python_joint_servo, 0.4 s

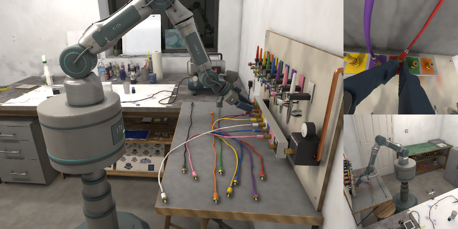R joints -11 50 106 -3 -29 19, 745 140 942, 78 17 -60, -3 97 24, 7. Torso joints 266. Base. Camera 545 -966 1363, -14 91 -38, 99 13 -4
arm.servo_j([-0.184, 0.878, 1.845, -0.058, -0.513, 0.331])
arm.gripper.move(0.007)
torso.move(0.266)
base.move(0.000, 0.000, 0.000)

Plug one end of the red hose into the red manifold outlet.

arm.servo_j([-0.211, 0.861, 1.881, 0.054, -0.529, 0.276])
arm.gripper.move(0.028)
